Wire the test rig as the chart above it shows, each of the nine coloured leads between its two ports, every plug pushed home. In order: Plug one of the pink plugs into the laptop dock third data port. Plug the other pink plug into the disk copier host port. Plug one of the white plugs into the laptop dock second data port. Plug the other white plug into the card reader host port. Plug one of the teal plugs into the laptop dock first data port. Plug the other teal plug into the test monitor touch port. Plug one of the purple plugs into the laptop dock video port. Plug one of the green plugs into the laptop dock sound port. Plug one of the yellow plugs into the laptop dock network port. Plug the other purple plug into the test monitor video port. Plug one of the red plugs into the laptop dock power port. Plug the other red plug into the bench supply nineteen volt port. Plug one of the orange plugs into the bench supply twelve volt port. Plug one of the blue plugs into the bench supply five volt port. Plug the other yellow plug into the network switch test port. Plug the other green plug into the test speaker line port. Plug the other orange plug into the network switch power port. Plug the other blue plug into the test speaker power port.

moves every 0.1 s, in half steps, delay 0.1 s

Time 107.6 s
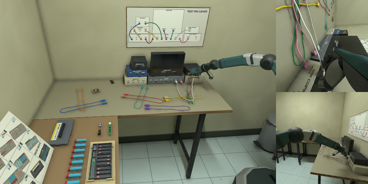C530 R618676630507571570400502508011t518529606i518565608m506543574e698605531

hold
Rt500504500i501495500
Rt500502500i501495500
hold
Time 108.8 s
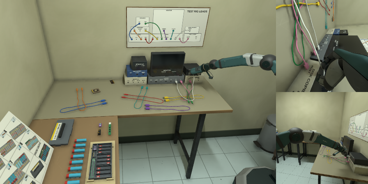C530 R618676630507571570400503508000t518536605i519555607m506543573e698606532

R504500514t500501501i499503502
R502500515
R505500515
Rt500503499i500500501m500500499
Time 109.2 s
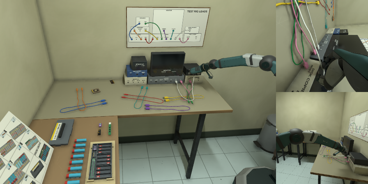C530 R618676631508571570400503508000t518536607i519556606m506543574e698607532

R505500510t500504498i500498500m500500497
hold
R503500508m500500497
R503498505i500499501m500500497
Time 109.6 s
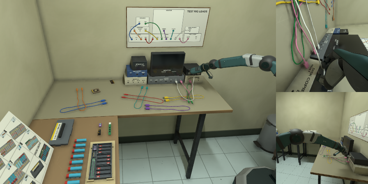C530 R618677632508571570400503508000t518537606i519556606m507543571e698608532

R501498501m500500497
R501500499t500502499
R503500500t500498499i499503501m500500501
R503500500t500494500i499507501m500500504
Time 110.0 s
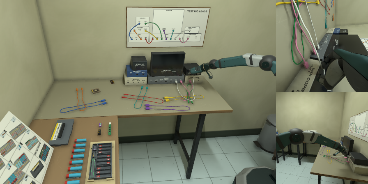C530 R618677631508571570400502508000t517537606i519557607m507543568e698607532

Rt500491502i498509501m500500505
R500500500500500500500t500493501i499508501m500500504
Ri499506501
Ri499505501
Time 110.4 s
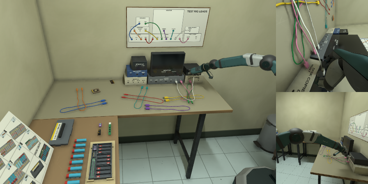C530 R618676631508571570400502508010t517529607i518565607m507543574e698607532

Ri500501500
R500492497i500499500
R498472490
R501458469493502502500t500495500i500503500
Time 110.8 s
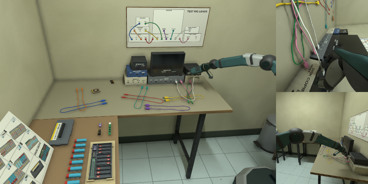C530 R618676631508571570400502508012t517528607i517567608m507543574e698606532

R513458434481510507500t499495500
R527468406469516510500
R537476391465520512500
R537482394464522511500
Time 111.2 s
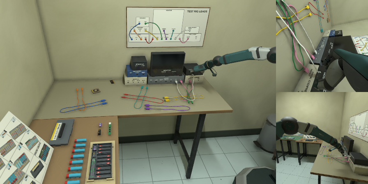C530 R621668616508580559401498516018t517524607i517570608m507543574e701592526

R531486410469520508500
R523490435478514504500
R511496467487508502500
hold
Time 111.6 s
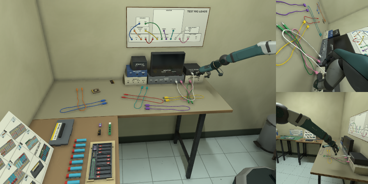C530 R627666599509590543404497528018t517524607i517570608m507543574e706578517

hold
hold
B501500500
B508500500
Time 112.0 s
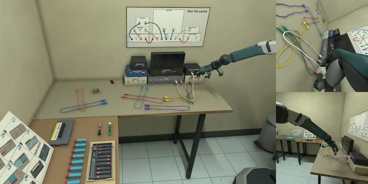C530 R627666599509591541404497528018t517524607i517570608m507543574e706577517

R500500500 B518500500
B529500500
B539500499
B549500499
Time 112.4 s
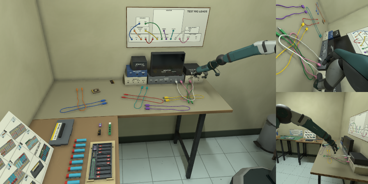C530 R618666597509591541404497528018t517524607i517570608m507543574e700577516

B557500499
B563500500
B567500500
B571500500
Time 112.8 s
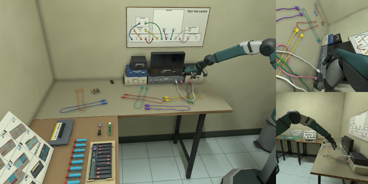C530 R595666595509591541404497528018t517524607i517570608m507543574e677577514

B572500499
B571500499
B568500499
B564500500
